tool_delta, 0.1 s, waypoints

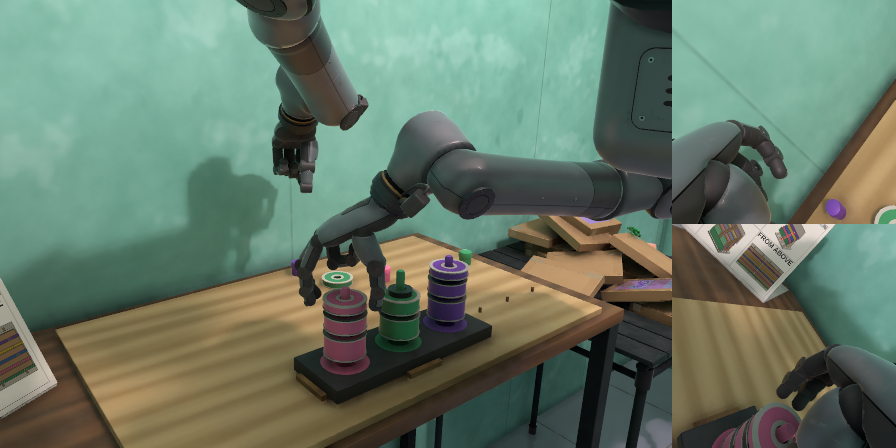R 9 318 688, 0 100 1, -95 0 30, 67, tips 17 4 124, 27 88 125, 6 87 125, -13 40 61. L -62 256 995, -1 100 0, 31 0 -95, 26, tips 17 -17 108, 27 -75 109, 6 -44 74, -13 -40 66. Camera 447, 0 31 95, 100 0 0

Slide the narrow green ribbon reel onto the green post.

R495498475500500500501t501501500i500501500m500501500r500500504 L500501500500500500501t500501500i499500500m500500499r500500499
